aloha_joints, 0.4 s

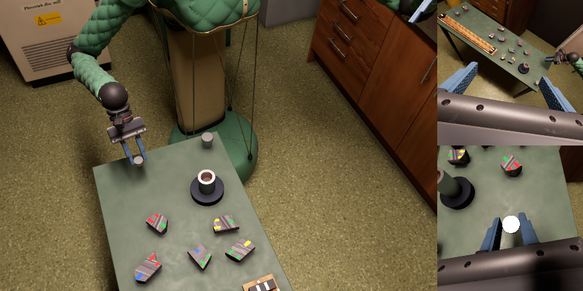R joints -31 28 32 139 -141 73 5, 467 -528 106, 67 -3 -74, -4 -100 0, 31. L joints 72 28 -33 107 -88 89 -3, 742 34 623, 19 -76 -62, -96 -26 3, 110. Torso joints 803. Camera 1204 -659 1125, -51 30 -80, 50 87 0
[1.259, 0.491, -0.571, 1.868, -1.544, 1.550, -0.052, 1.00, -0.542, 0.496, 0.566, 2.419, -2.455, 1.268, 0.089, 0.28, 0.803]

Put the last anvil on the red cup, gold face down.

[1.259, 0.492, -0.570, 1.871, -1.544, 1.550, -0.050, 1.00, -0.354, 0.571, 0.363, 2.407, -2.499, 1.343, 0.139, 0.21, 0.803]
